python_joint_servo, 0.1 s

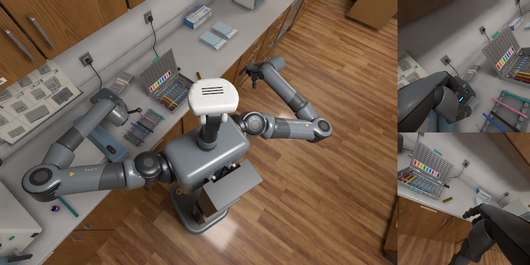R joints -62 62 61 136 83 -60 8, 345 -495 248, 0 0 -100, 100 0 0, 71, tips 17 -13 122, 29 105 124, 6 44 75, -13 40 67. L joints 89 96 -91 130 -121 47 -108, 499 192 224, 13 -10 -99, -99 0 -13, 5, tips 17 -31 123, 25 -61 125, 6 -44 75, -13 -40 67. Torso joints 757. Base. Camera -150 187 1121, 36 -26 -90, -52 -85 4
right.servo_j([-1.076, 1.081, 1.058, 2.376, 1.445, -1.046, 0.137])
right.gripper.move(0.071)
right.move_thumb(0.017, -0.013, 0.122)
right.move_index(0.029, 0.105, 0.124)
right.move_middle(0.006, 0.044, 0.075)
right.move_ring(-0.013, 0.040, 0.067)
left.servo_j([1.557, 1.679, -1.589, 2.271, -2.117, 0.827, -1.888])
left.gripper.move(0.005)
left.move_thumb(0.017, -0.031, 0.123)
left.move_index(0.025, -0.061, 0.125)
left.move_middle(0.006, -0.044, 0.075)
left.move_ring(-0.013, -0.040, 0.067)
torso.move(0.757)
base.move(0.000, 0.000, 0.000)

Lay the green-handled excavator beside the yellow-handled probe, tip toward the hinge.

right.servo_j([-1.076, 1.081, 1.058, 2.376, 1.444, -1.046, 0.138])
right.move_index(0.029, 0.105, 0.123)
right.move_ring(-0.013, 0.040, 0.068)
left.servo_j([1.580, 1.864, -1.563, 2.297, -1.977, 0.889, -1.986])
left.move_middle(0.006, -0.044, 0.074)
